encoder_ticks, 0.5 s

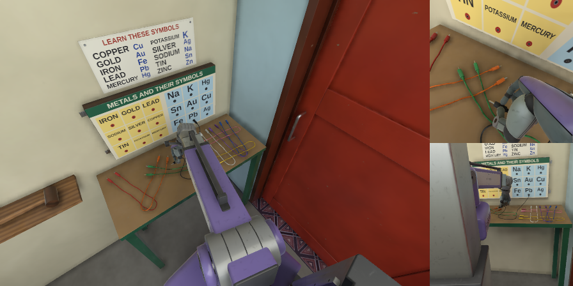R joints 24 78 56 17 -67 -10, 572 -148 49, -32 34 -89, 90 -18 -39, 0, tips 18 37 104, 19 57 103, 7 33 73, -8 29 66, -17 31 58. Torso joints 656. Base. Camera 13 116 855, 48 -46 -74, -69 -72 0
2317,2938,56,2240,1284,1939,0,18,37,104,19,57,103,7,33,73,-8,29,66,-17,31,58,656,0,0,2048

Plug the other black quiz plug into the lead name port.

2331,2927,65,2325,1262,1764,0,18,41,102,20,53,101,7,33,73,-8,29,65,-16,31,58,656,0,0,2048
